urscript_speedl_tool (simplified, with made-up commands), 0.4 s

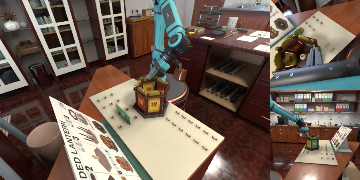R 59 383 650, -64 76 -6, -10 -1 99, 3. Base. Camera 546, -3 58 81, 100 5 0

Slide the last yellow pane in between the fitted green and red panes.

speedl(in_tool([-0.002, 0.000, 0.000, 0.00, 0.00, 0.00]), a=5)
rq_move(213)
set_base([0.000, 0.000, 0.000])
